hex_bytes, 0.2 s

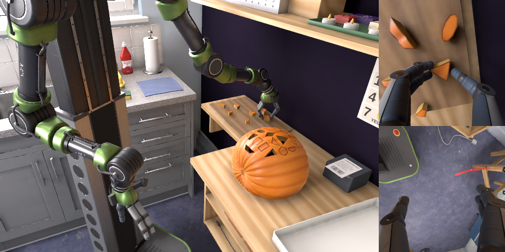R -175 711 589, 22 95 -22, 71 -31 -63, 126, tips 0 -75 146, 12 74 147, -12 74 147. L 411 744 1335, 0 100 0, 100 0 0, 34, tips 0 27 146, 12 -24 147, -12 -26 147. Base. Camera 778, 0 52 86, 100 1 0

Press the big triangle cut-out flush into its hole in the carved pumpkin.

800800800800800800000800800800800800800800800800800800800800800800CCD8007D980080082C800800825800800800800
